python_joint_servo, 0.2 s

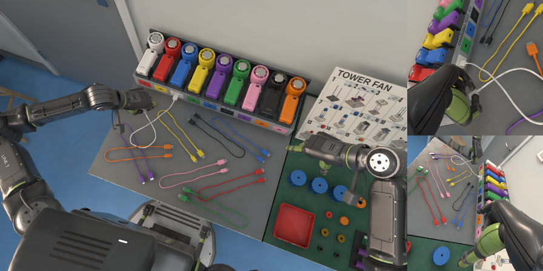R joints 116 74 -99 91 128 -83 -54, 429 -348 220, 0 1 -100, 29 96 1, 72, tips 15 -12 123, 15 106 124, 6 44 75, -10 40 66, -21 39 60. L joints 70 62 -74 117 70 -60 7, 461 206 53, 6 13 -99, -68 73 6, 1, tips 18 -38 105, 18 -62 107, 6 -45 62, -10 -42 56, -22 -41 51. Torso joints 336. Base. Camera 167 -133 951, 30 10 -95, 35 -94 1
right.servo_j([2.016, 1.295, -1.731, 1.595, 2.228, -1.449, -0.935])
right.gripper.move(0.072)
right.move_thumb(0.015, -0.012, 0.123)
right.move_index(0.015, 0.106, 0.124)
right.move_middle(0.006, 0.044, 0.075)
right.move_ring(-0.010, 0.040, 0.066)
right.move_little(-0.021, 0.039, 0.060)
left.servo_j([1.226, 1.084, -1.289, 2.045, 1.217, -1.050, 0.119])
left.gripper.move(0.001)
left.move_thumb(0.018, -0.038, 0.105)
left.move_index(0.018, -0.062, 0.107)
left.move_middle(0.006, -0.045, 0.062)
left.move_ring(-0.010, -0.042, 0.056)
left.move_little(-0.022, -0.041, 0.051)
torso.move(0.336)
base.move(0.000, 0.000, 0.000)

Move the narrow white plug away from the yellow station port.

right.servo_j([2.017, 1.294, -1.731, 1.594, 2.228, -1.450, -0.934])
right.move_index(0.016, 0.106, 0.124)
left.servo_j([1.222, 1.216, -1.309, 2.084, 1.259, -0.961, 0.114])
left.gripper.move(0.000)
left.move_thumb(0.019, -0.044, 0.102)
left.move_index(0.019, -0.056, 0.104)
left.move_middle(0.006, -0.045, 0.063)
left.move_ring(-0.011, -0.042, 0.057)
left.move_little(-0.021, -0.041, 0.051)
